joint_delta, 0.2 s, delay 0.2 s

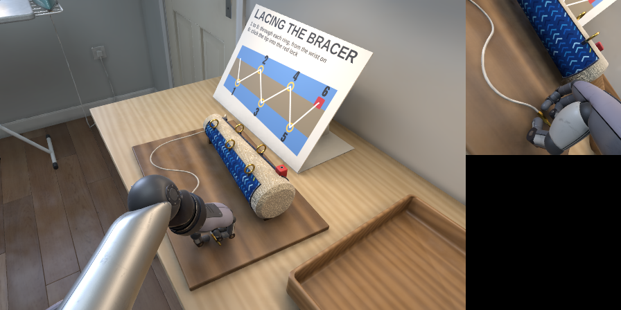R joints 140 95 32 131 53 63 -126, 428 -285 9, 0 0 -100, 99 -14 0, 7, tips 14 25 91, 15 53 91, 5 37 62, -8 34 55. Torso joints 655. Base. Camera 208 -573 509, 52 57 -63, 74 -67 1

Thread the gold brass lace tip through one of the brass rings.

R499501500499500500499494t500504500i500496500m500500501r499500500 B500500500
